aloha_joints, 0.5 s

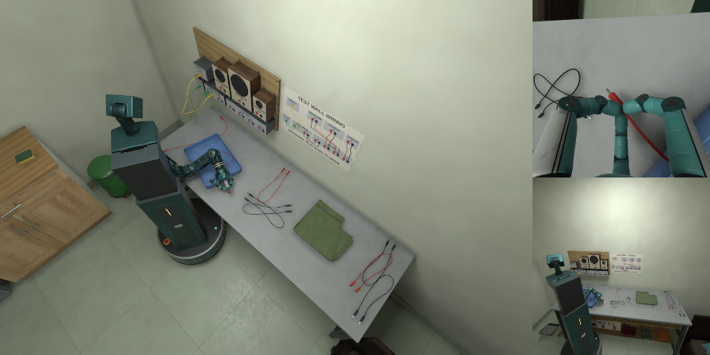R joints 87 9 112 -71 -94 -122, -85 -361 46, -52 -9 -85, 84 14 -53, 5, tips 0 -9 135, 10 6 136, -10 6 136. Torso joints 555. Base. Camera -979 -355 1620, 50 -14 -86, -29 -96 0
[1.526, 0.160, 1.959, -1.238, -1.633, -2.128, 0.03, 0.000, -0.009, 0.135, 0.010, 0.006, 0.136, -0.010, 0.006, 0.136, 0.555, 0.000, 0.000, 0.000]

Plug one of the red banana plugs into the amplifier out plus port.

[1.218, 0.158, 2.291, -1.245, -1.670, -2.397, 0.00, 0.000, -0.003, 0.131, -0.002, -0.001, 0.128, 0.002, -0.001, 0.127, 0.555, 0.000, 0.000, 0.000]
